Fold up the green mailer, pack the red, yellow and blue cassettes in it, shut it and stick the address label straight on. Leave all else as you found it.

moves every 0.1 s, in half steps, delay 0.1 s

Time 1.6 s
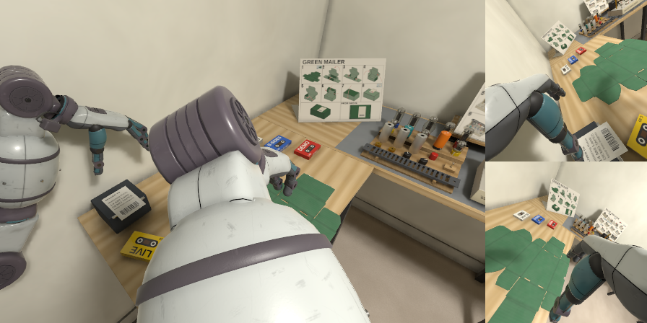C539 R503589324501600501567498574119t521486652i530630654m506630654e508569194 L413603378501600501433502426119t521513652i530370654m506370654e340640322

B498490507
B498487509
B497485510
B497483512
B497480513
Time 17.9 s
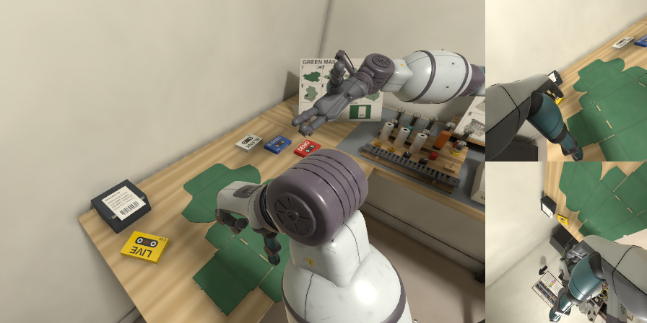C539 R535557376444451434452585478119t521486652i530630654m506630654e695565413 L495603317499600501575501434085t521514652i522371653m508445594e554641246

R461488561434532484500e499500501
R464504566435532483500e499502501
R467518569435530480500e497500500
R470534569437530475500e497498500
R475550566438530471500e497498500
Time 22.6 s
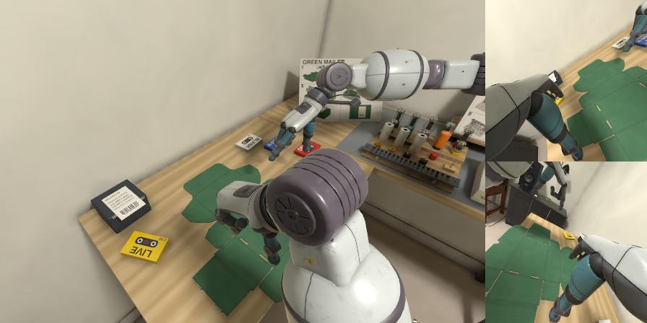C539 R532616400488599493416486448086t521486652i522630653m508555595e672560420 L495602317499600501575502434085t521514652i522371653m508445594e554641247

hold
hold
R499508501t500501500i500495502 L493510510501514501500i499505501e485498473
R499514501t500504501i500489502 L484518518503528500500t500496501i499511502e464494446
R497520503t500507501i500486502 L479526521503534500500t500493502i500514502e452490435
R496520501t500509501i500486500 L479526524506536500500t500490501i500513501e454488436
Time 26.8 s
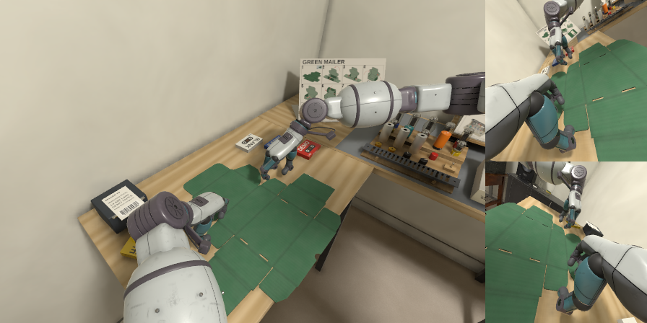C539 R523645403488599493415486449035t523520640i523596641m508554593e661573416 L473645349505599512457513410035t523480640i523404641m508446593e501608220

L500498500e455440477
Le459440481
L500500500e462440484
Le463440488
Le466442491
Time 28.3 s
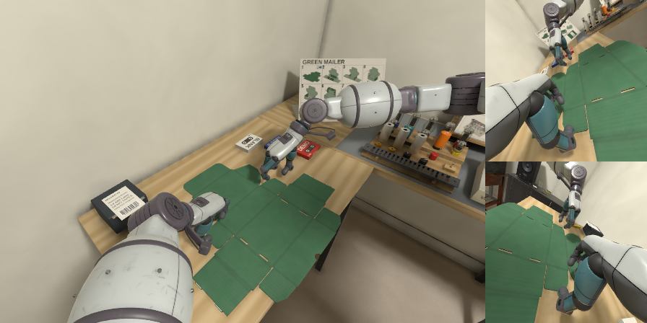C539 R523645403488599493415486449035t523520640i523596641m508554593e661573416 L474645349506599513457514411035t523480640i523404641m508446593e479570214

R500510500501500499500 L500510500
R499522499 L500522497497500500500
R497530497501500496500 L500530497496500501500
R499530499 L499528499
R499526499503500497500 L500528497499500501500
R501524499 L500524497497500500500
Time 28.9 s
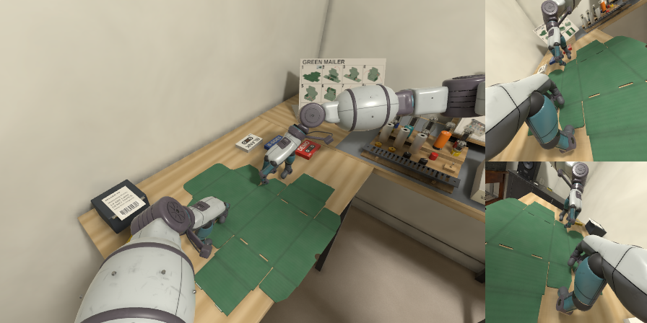C539 R523650403490599494415488449035t523520640i523596641m508554593e659575415 L473650349505599511457512410035t523480640i523404641m508446593e480572215

R499514499501500499500 L500518497
hold
L500516500500500500500t501502502
Lt502503502
Rt501499501
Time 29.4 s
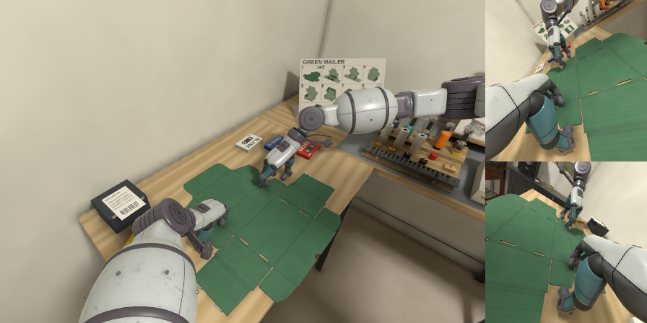C539 R523652403491600495415490448034t522520639i523596641m508554593e658576414 L473651348504600509457510410033t522478638i523404641m508446593e480572216

L501514501t502503503
R492506494 L507508507t502504503
R486502486t502499502 L513502513
R485502484499500499500 L514504514
R487504490501500496500 L510506513497500500500t502501502
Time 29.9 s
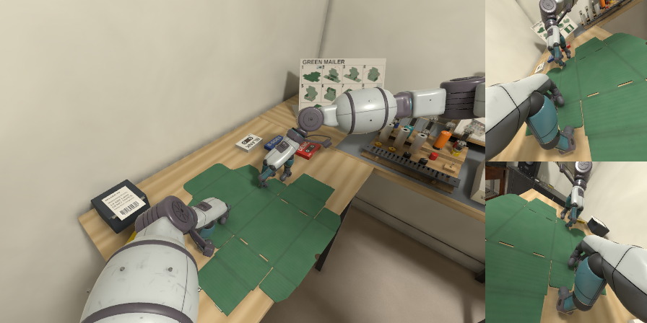C539 R522652401492600495415491448035t522520639i523596641m508554593e657576414 L474651349504600509457509410036t522482640i523404641m508446593e479572217

R490504490506500489500e472482505 L511506511487500504500t502499501e490480530
R490502490511500480500 L510504513479500510500t503497500
R489498491514500475500t503504499 L510500513473500513500t504496499
R489494491516500473500 L510496513470500512500t504495498
R490494490517500469500t502507498i499502501 L511494511469500514500t504494497
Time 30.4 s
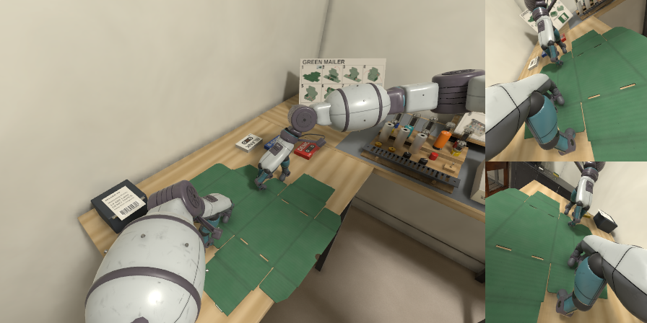C539 R521652400505600503415506448039t522515642i524595641m508554593e649571416 L475651351497600495457494410040t522485643i523404641m508446593e477566224

R489494489519502468500t502507497 L511494511467500515500t504493497
R487494487519502468500 L513494513467500515500t504492496
R486492486517500472500t503508496 L513492516469498514500t503492495i500500501
R486484483506500492500t503508496i500502501e467480498 L515482516490498504500t503491495e498480533
R485472481493502513500t502508495 L518472519516498493500e494494483
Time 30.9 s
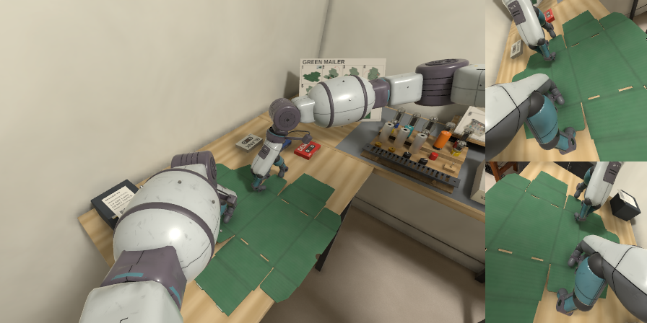C539 R520649400531593518421536451038t523517642i523595641m508554593e632564415 L476648351484593468459464416038t523484642i523404641m508446593e476559241

R486468480483502528500t502509495 L520468517530498485500t502490495e496508450
R487474479479500532500t501509495i500500499 L520474514534498483500t501490495
R486480483479502535500t502509495i500499499 L518482516535498482500t502491495
R486488483479502535500t502507497 L515490516537498480500
R489494486477502534500t501504499 L513496513538498482500
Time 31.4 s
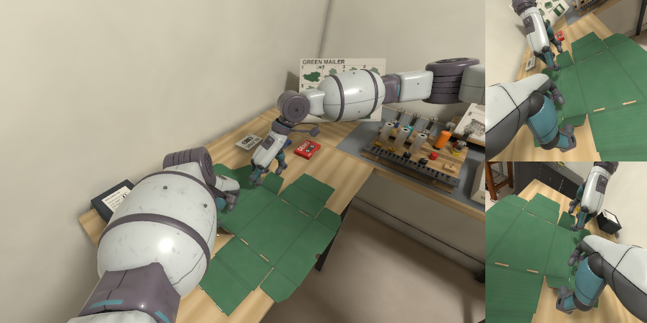C539 R517640396511599507416513448033t524523637i523597641m508554593e642565417 L480639355494599488457486411031t524477637i523404642m508446593e475560231

R490496487477500534500t500501501 L508498511538498482500t501500501
R493498490479500535500t500499502 L507498507538500482500t500502503
R493500493477500537500t500498503 L507498507538500482500t499503504e520550452
R492508491477502537500t498496504 L507508510537500480500t498504504e526558461
R489520491479502535500t497495504 L508520514537500480500t499505504
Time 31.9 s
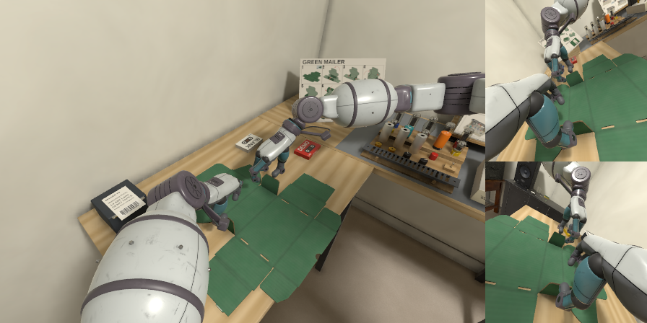C539 R513636391482598489417479449029t525526636i523596641m508554593e655574415 L483635359509598519457521412028t525474636i523404642m508446593e478570218

R487528490479500535500t496493504 L510528516537498480500t499507504
R485534490480500534500t498489504 L508534514535498482500t498511504
R483528489480500534500t499493501e516586448 L508528514537498483500t498507501
R490520487483500531500t499496500 L511520511534498486500t499504501
R497526489486502523500t498498500 L513526504524498490500t498502501
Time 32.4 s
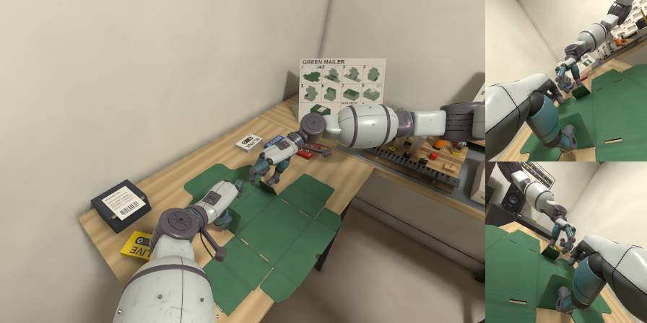C539 R509640388455585472428447456036t523519640i523596641m508554593e662593406 L487639364523585548463553424036t524481640i523404642m508446593e489590212

R494528489491502514500t497499500 L513528507516500493500t497501500
R493526493496500507500t498500500 L507526510t497500500
R494520494t499501500 L504522507t497499499e507510507
R504492507t500502500 L494490494t498498500e493488493
R517462517501500499500 L486462480497500500500t500499500e482472479
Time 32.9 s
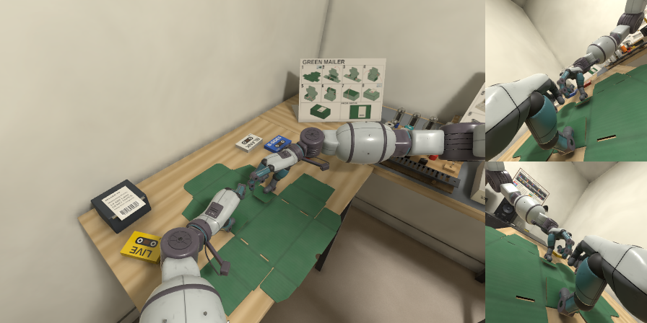C539 R507645385446577467434436460037t520518639i523596641m508554593e662604398 L489644366528577558467564431036t520482640i523404642m508446593e496601213

R531454517507500490500t501501500 L485456467489500506500t501499500e466446469
R544468507513500479500t502500500 L495468458477500511500t502499500
R557476492516500470500t503500500 L513478445469500514500t503500500
R569486476519498468500e541398555 L530486434467502515500
R585496467519490473500e545414540 L543496418472510514500
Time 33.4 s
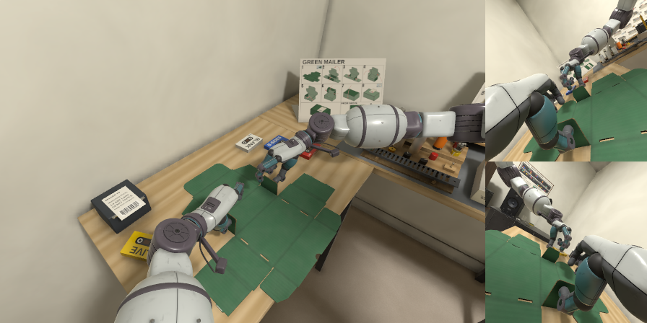C539 R516637387456586473427449456035t522520639i523596641m508554593e669589407 L488636356522586547463551422034t521480640i523404642m508446593e487586205

R598504463516482479500e551440523 L547502406476518513500
R604510460513478479500e551458512 L550510400479524513500
R602512458513476479500e545462509 L552512401479524513500
R599518456514476480500e541466505 L554516407480524511500
R594528453513478482500e537476503 L556528411480522511500
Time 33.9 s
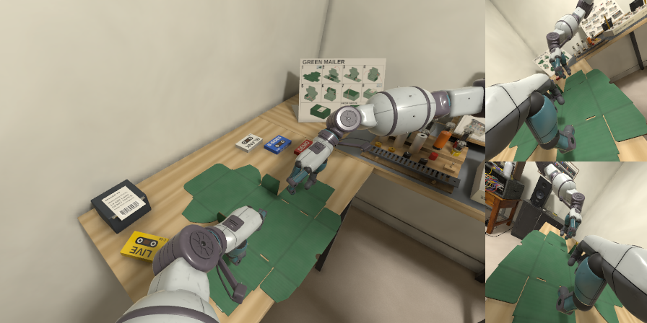C539 R542638378477596483426472439035t523520639i523596641m508554593e682573414 L499637332514596525447528420035t523480640i523404642m508446593e484570191

R581538451510482485500e528488500 L557540424483518508500
R565544452509486486500 L553544440486514508500
R541540465507492490500 L538538462490510504500
R521534479504494493500 L523534480493506504500
R509530492 L510532493
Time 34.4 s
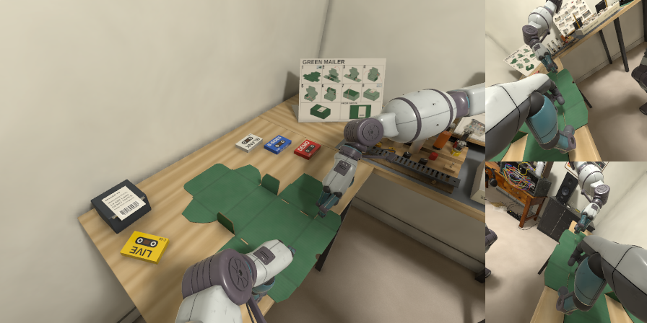C539 R562647367491599491432487428035t523520639i523596641m508554593e689570414 L512646313508599510434513426035t523480640i523404642m508446593e485567183

R500528497500498497500 L504528499496502501500
R499518499501500499500 L501516501
hold
Rt500500501
hold
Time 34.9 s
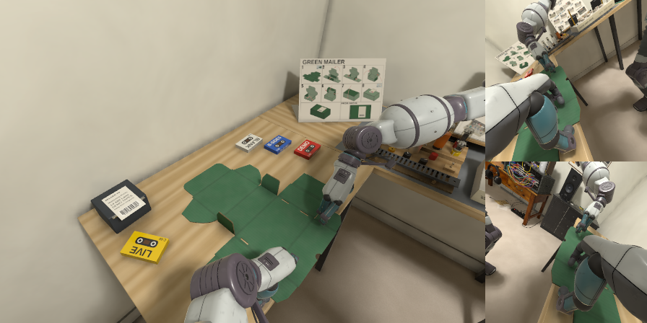C539 R563652366493599493433490426035t523520639i523596641m508554593e688572413 L513651312507600507433510426035t523480639i523404642m508446593e485568185

Rt501499501 L501504501
R496502493t501499501 L508502509
R490502487 L514502514t501500501
R489502486500500500500 L514502514500500500500
R490502487503500497500t501500501 L511500511497500503500
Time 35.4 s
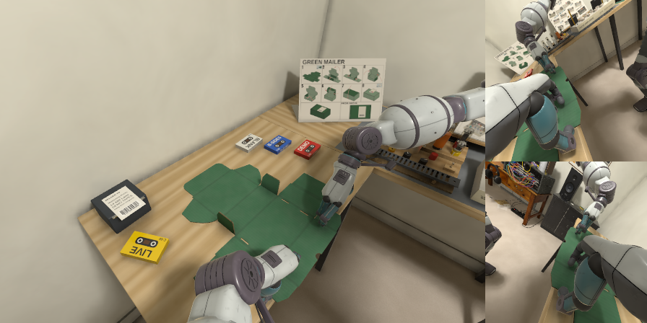C539 R562652365494600493433491426036t523519640i523596641m508554593e687572413 L515651314506600507433509426036t523481640i523404642m508446593e485569186

R490502487510500490500 L511502511490500507500e488494528
R490500487517500483500 L511500511483500514500t501497499
R490498490520500480500t501504498 L510496510477500520500t501495499
R490492490521500479500t500506498 L510490510477500522500t500494498
R492492489526500478500t500507497e431494509 L511490511474500522500t499494497
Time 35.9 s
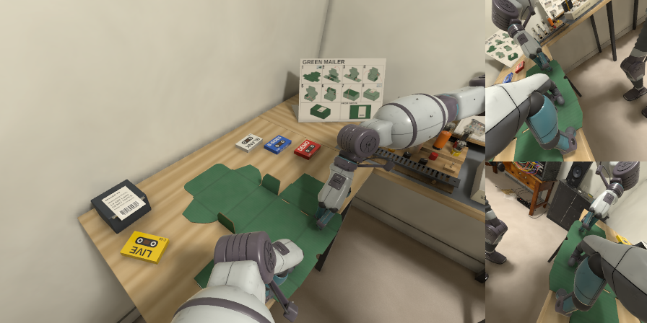C539 R561652363506600506433509426039t524515642i523596641m508554593e679572415 L516651315494600493433491426038t524484642i523404641m508446593e482567193

R490492487527500476500t499508497 L511492511473500524500t499493497
R487492487528500475500i500501501 L513490513473500524500t499493496
R487490487524500476500t499508496 L513488513476500521500t499492496
R486480486507500493500t498509496 L513480516493500507500t498492496
R486470483487500513500t498509495i499501501 L514470517513500490500
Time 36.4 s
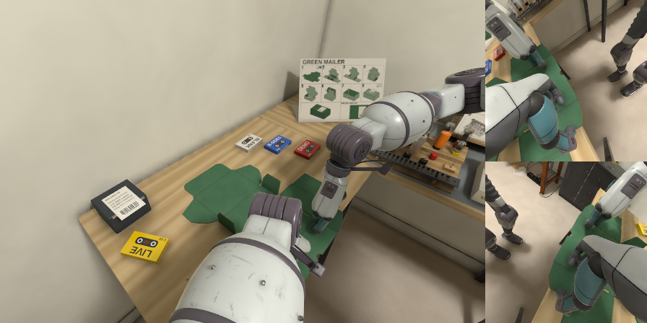C539 R560649363526593528438538432038t524517641i523596641m508554593e661571416 L517647316475593472438462431037t524483641i523404642m508446593e478566210

R487466482476498524500t497510495 L517468514526502478500t497492496
R487470482472498525500t497510495 L517470514530502473500t497491496
R485478484470500527500i500499499 L513478516530500471500
R483486486467500527500t499508496 L511486517530500471500t498493497e512504449
R486490489467500527500t499504498 L508490514530500471500t499496498
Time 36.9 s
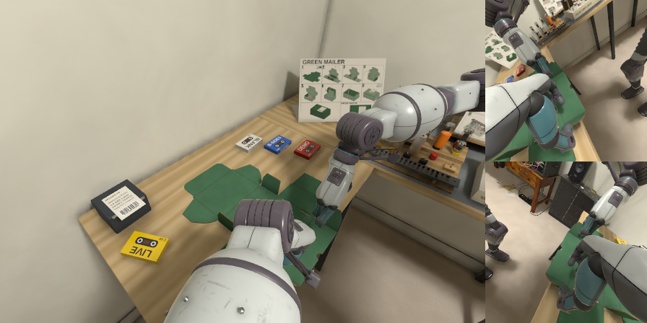C539 R557640358507599508433511427031t522524637i523596641m508554593e671570416 L521639319493600493433490426031t522477638i523404642m508446593e479565200

R487490490469500528500t499501500 L507490513531500472500
R490492493469500528500e551508489 L506492511531500472500t499500501
R492494494469500528500t500498501 L504494510531500472500t500501502
R489502494469500528500t499498502 L507502510530500473500t500503502
R487512490469500528500t500497502 L510512513530498473500t499503502
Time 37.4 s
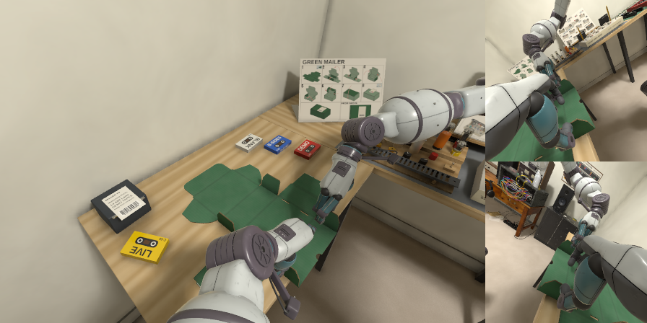C539 R553637354484597481435475428030t522525636i523596641m508554593e683572414 L524636323517597519435525429030t522476637i523404642m508446593e484569189

R486516489471502528500t500497502 L511516514530498473500
R487518487471502528500t501497501 L511516514530498473500t499502501e535560485
R489520489472500525500t501497502 L510520513528500475500t500502501e538564490
R489524491474500522500t500498501 L508526514527500476500e540568495
R489526491481502518500t500498501 L507528513520498483500t501501501
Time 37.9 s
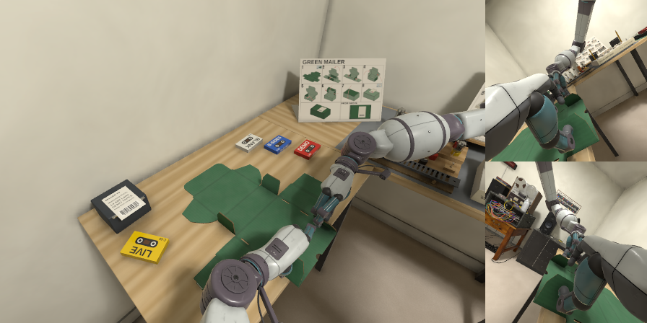C539 R549641350463583458444444439034t522520639i523596641m508554593e690586406 L528639327538583541444556439034t521479639i523404642m508446593e492582184

R490528490489502511500t499499501 L507526510511498489500t502501501
R490524493494502506500t500499501 L507522510
R494518494t501499501 L506518506t502501500
R507490507 L494490494t502501500
R517462520501500499500e515464519 L482462481
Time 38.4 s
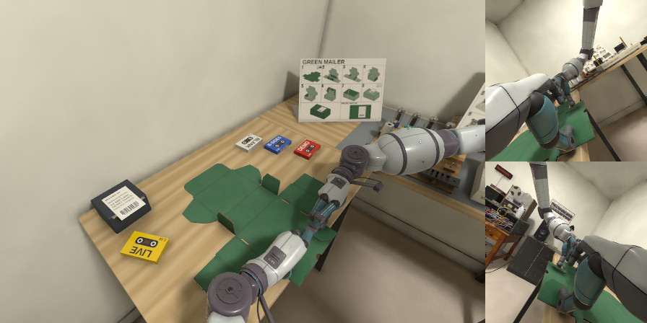C539 R547645348457577452448436444035t522520640i523596641m508554593e690596399 L530644330543577547448564443035t523480640i523404642m508446593e497592185

R515454533511500492500t501499500 L468454481491500508500t501501500
R504466541520498483500 L459468490481500518500
R484478555524500476500t500500499 L443478511474500522500t499500500
R471486570526502475500 L435488528470500524500e450442549
R488490582520512478500t500501500 L449500548472500525500e451456573
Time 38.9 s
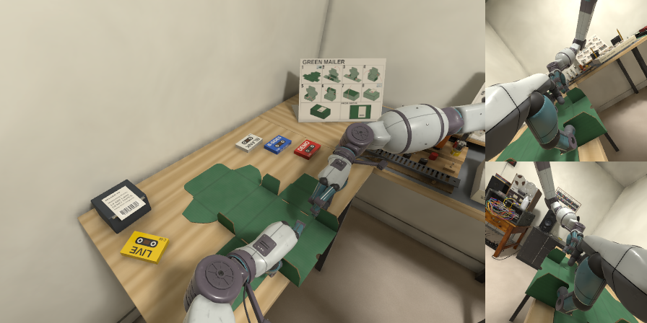C539 R548637359467588464441452436036t523519640i523596641m508554593e689583407 L519636328532587536442549435035t524481640i523404642m508446593e491580184

R516494588514524483500 L474514559473502524500e458470586
R536496591510532487500 L492522564473500524500
R539492591511534489500 L498520564474500525500
R536500591510532487500e545446506 L505532559474500525500
R530506591510530487500 L511540554476500524500
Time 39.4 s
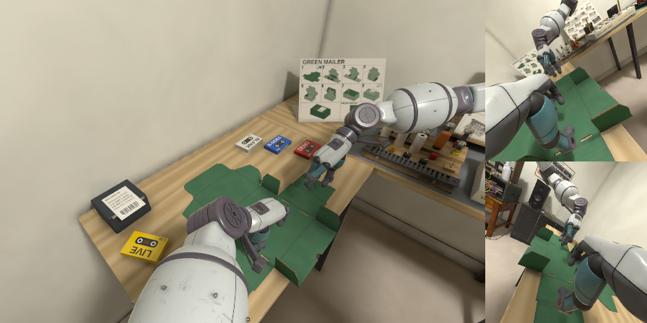C539 R553636383475595482421469447035t523520640i523596641m508554593e694569412 L512641342512598513434518427035t523481640i523404642m508446593e481572206

R523526586510522487500 L514542543481500518500
R518544575509514486500 L515536530487500513500
R512550555506506489500 L513530516493500507500
R505542537504502493500 L507524507
R503536517504500496500 L501524499
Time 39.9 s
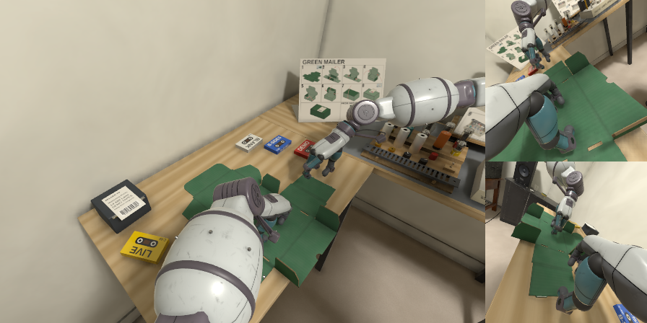C539 R559645403484598491411481457035t523520640i523596641m508554593e698564413 L515650350500600500433500426035t523481640i523404642m508446593e479572225

R500530506504500496500 L500522497
R499530501 L501522499
R499528501e490504501
hold
R496504501
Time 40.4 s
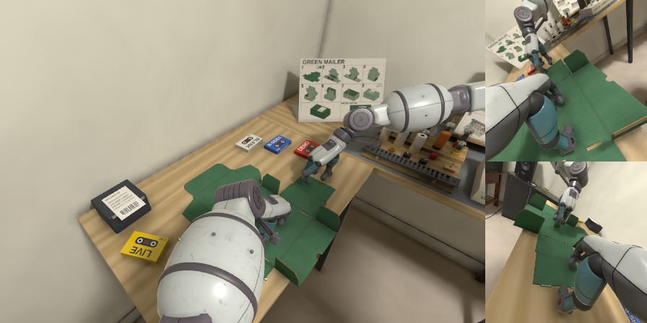C539 R559652404486599493411484457035t523520640i523596641m508554593e695567413 L515651350500600500433500426035t523480639i523403641m508446593e480573225

hold
R496504501500500500500t499499500
hold
hold
R490504496
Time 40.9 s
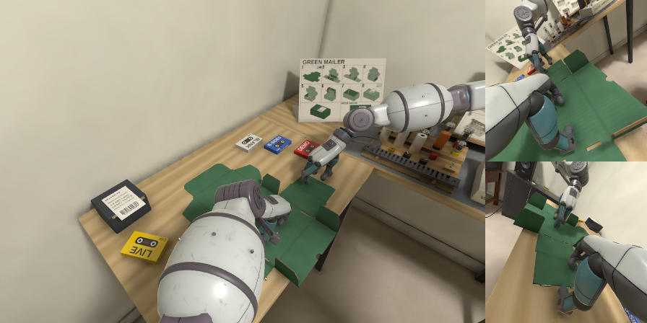C539 R559652404486599494411485457035t523520639i523596641m508554593e695566413 L515651350499600500433500426035t523480639i523403641m508446593e480573225

R486504491 Lt501500502
R485504487t500499501
R486502489497500503500 Li500501501
R493490493491498514500
R500478497486498528500
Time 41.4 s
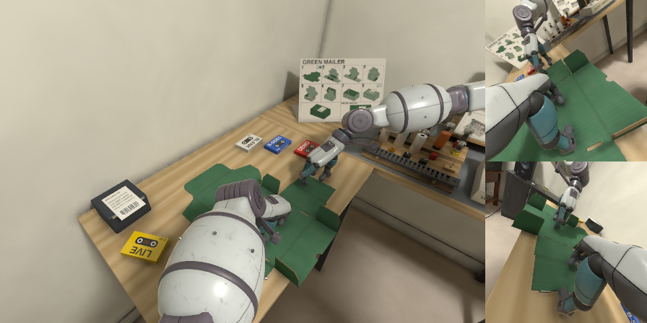C539 R557651402485599493411484457037t521517640i523596641m508554593e694567413 L515651350499600500433499426035t523481640i523404641m508446593e480573226

R503470500481500535500t503503499 Li500500501
R501466499481502535500t503504499
R499462496481502535500
R497462494483502534500t504505498
R494474497493500516500t505506498 Lt500498501
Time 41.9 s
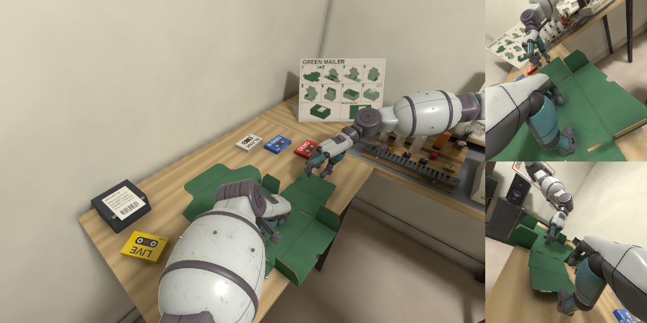C539 R558642402458588479421453461038t521517641i523596641m508554593e704572407 L515651350499600500433499426035t523481640i523404641m508446593e479573226

R496492501503500494500
R499514510510502476500t504503499e481460524 Li500499501
R504536513514502469500e471460528
R499546510516500468500e460470528
R493548501516500468500t499498500
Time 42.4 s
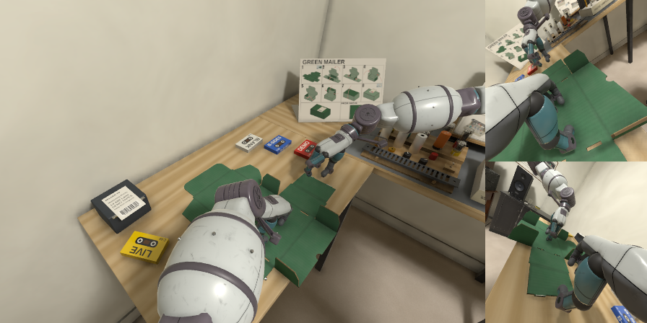C539 R559645404470594485415466459032t525522639i523596641m508554593e703568409 L515651350500600500433500426035t523480640i523404641m508446593e480573225

R486536494513502473500t498498501
R486524491507502482500t498498501
R487512490504500490500
R489504491500500500500t499500500
R494492494494498514500
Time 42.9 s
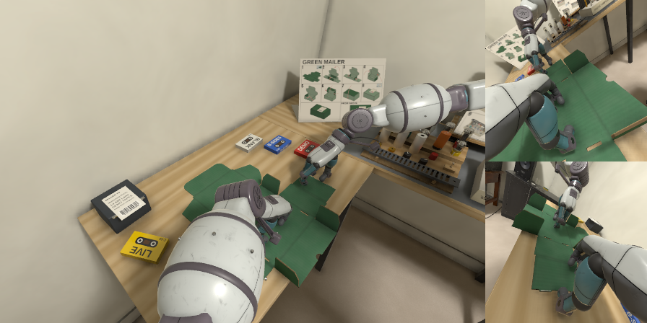C539 R558652402487599494411485457037t523518640i523596641m508554593e694566413 L515651350499600500433500426035t523480640i523404641m508446593e479573225

R499480499486500528500t500503500
R501470501481500535500t501504499
R503466500481500535500t502505498 Li499499501
R499464496483500537500t502506498
R494460494481502538500 Lt501498501
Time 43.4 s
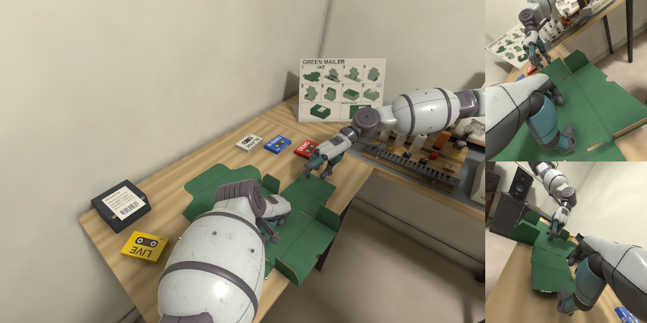C539 R558645402464591482418459460038t521517641i523596641m508554593e702570409 L515651350499600500433500426035t523481640i523404641m508446593e479573225

R490456487480502537500t503506497e529544466
R485452481480500537500e522556462 Lt501497501
R479444476481496535500t503504498e510576456
R478440474483494534500t502501500e500586452
R478442477486490528500t499498501e488574462
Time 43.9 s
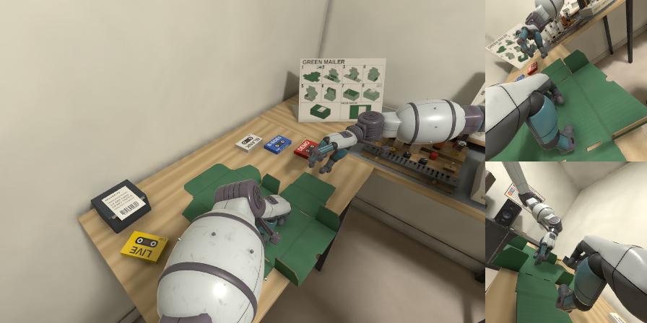C539 R555630397439573468435431467032t524523638i523596641m508554593e708582401 L515651350500600500433500426035t523480639i523404641m508446593e479573225

R479454479489486520500t499497502e476562470 Lt501498501
R499502501500500500500 L499502501500500500500
hold
Rt500499500 Lt500498500
Lt499499500
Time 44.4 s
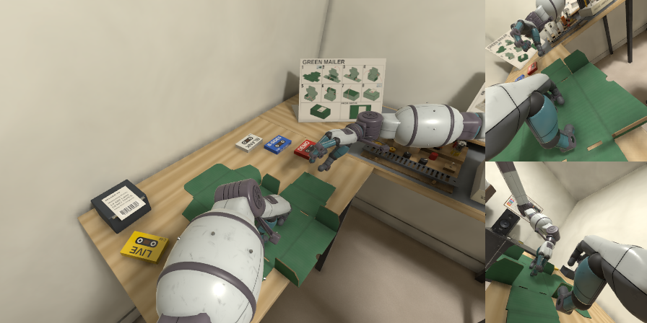C539 R553626395435568465441426467035t523520640i523596641m508554593e708588397 L515651350499600500433500426033t524479640i523404642m508446593e479573225

R500500503 Li500499500
Lt500502500
Re500490506
Re498474516 Lt500503500
Re498462524
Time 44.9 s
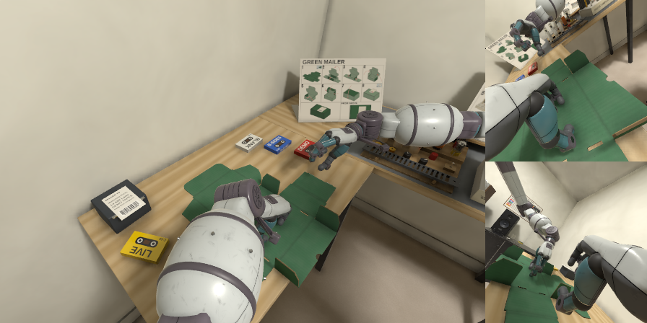C539 R553625396435567465441426467035t523520640i523596641m508554593e708588397 L515651350499600500433500426034t523479640i523403642m508446593e479573225

R501504499e497460525 Li500500499
Re497462523
Re494464520
Re496472516 Lt500501500
hold
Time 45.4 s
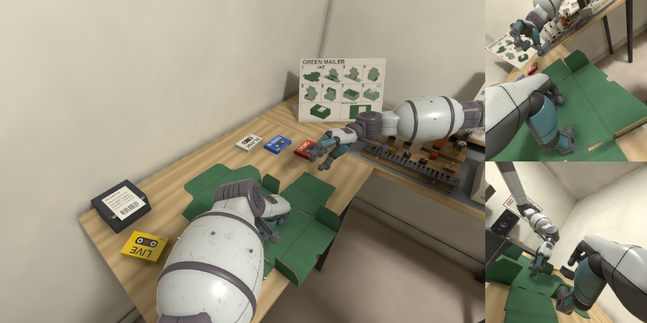C539 R553625396435567465441426467035t523520640i523596641m508554593e707578403 L515651350499600500433500426035t523480640i523403641m508446593e479573225

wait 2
Lt501500500
hold
R501500501
R504484504500498497500
R508470509503496494500e507482504
R510484513511490486500e499482507
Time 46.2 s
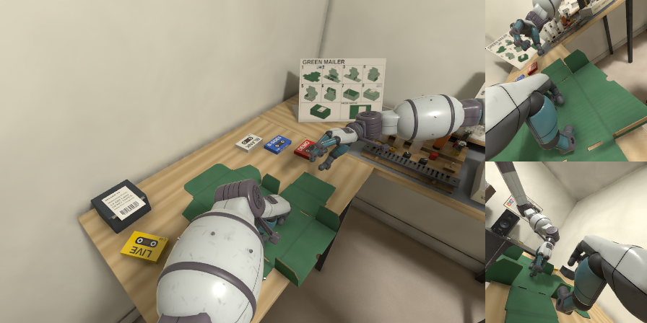C539 R553624396436568464441426467035t523520640i523596641m508554593e707575405 L515651350499600500433500426035t523480639i523403641m508446593e479573225

R511516511517484478500e484488513
R510534513520482475500
R508540511521482473500
R508536514521482473500
R508538511520482472500
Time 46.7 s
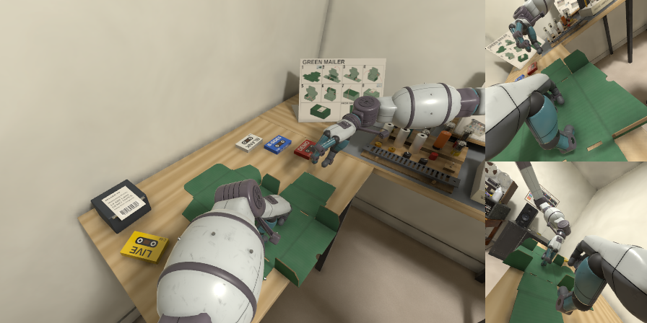C539 R557628399453583468435444449035t523520640i523596641m508554593e703571408 L515651350499600500433500426035t524480639i523403641m508446593e479573225

R508538511520482472500 Lt499500501
R508538511520482472500
R507534510519484476500
R506528509516488482500e470488512
R503516503509492489500
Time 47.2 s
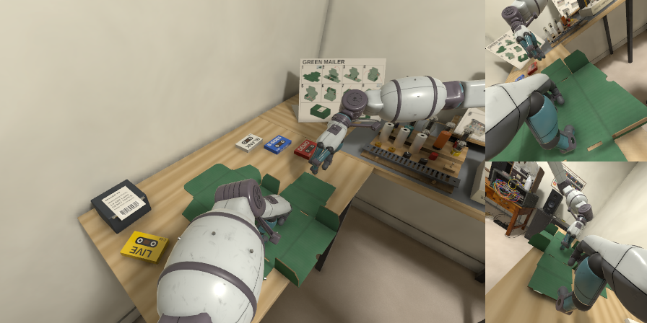C539 R560638403479595479434470431035t523520640i523596641m508554593e693569413 L515651350499600500433500426035t523480640i523403641m508446593e479573225

R501504501
Lt499500500
hold
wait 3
R499502499
hold
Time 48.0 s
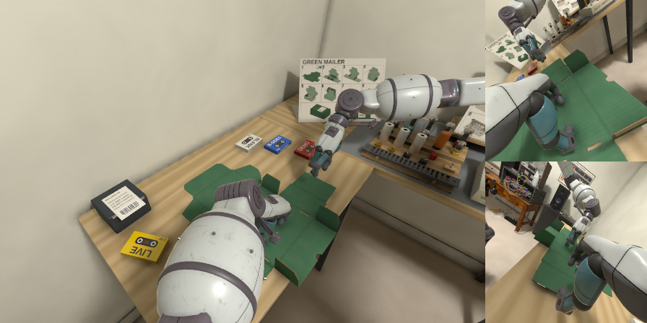C539 R561640403484597482435476428035t523520640i523596641m508554593e690567414 L515651350499600500433500426035t523480640i523403641m508446593e479573225

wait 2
L500502503
R501500504 L501502504 B500502500
R504500507 L504502507 B500504500
R507500510 L507502510 B500506500
R508500511 L510502513 B500508500
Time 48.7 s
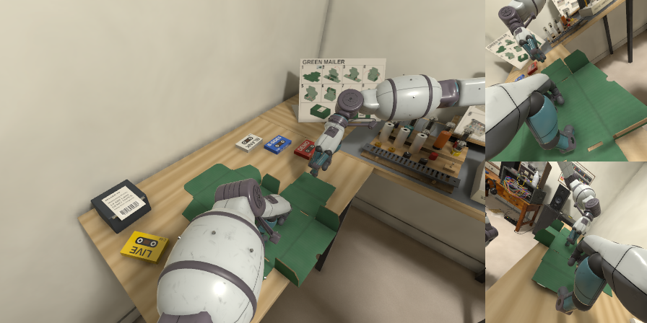C539 R561640403484597482435476428035t523520640i523596641m508554593e690567413 L515651351499600500433499426035t523480640i523403641m508446593e479573225

R511500514 L513502516 B500510500
R513500518 L514502517 B499512499
R514500520 L515502519 B499513499
R515500521 L518502521t500501500 B500515499
R517500523 L520502523 B500516499
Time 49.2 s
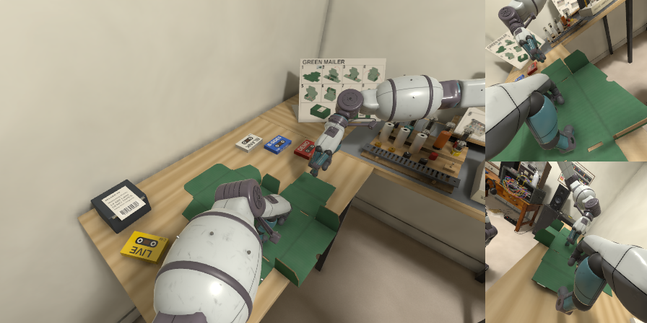C539 R561640403484597482435476428035t523520640i523596641m508554593e689567409 L515651350499600500433500426035t522480640i523403641m508446593e476574226

R518502524 L518502524 B500516499
R518502524 L518502524e503500525 B499516499
R520500526 L521502524 B499516499
R520500526 L520502523500498500500 B499516499
R520500523 L520502523 B500516499
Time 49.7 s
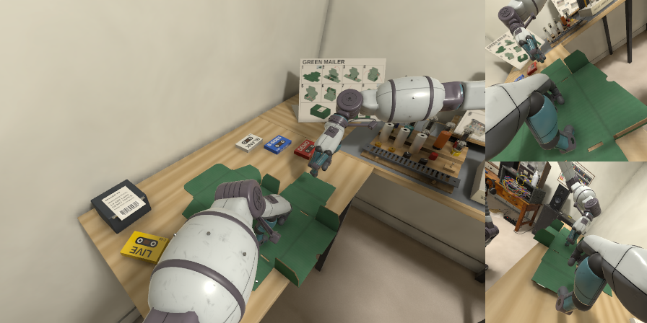C539 R561640403484597482435476428035t523520640i523596641m508554593e687566401 L515651351499600500433500426035t523481639i523403641m508446593e472575227

R515500521500498500500 L518502521 B500515499
R514500520 L515502521t501500500 B500514500
R514502520e503490503 L515500519 B500513500
R514502517 L513500516 B500511499
R511500514 L510500513t501500501 B499509499
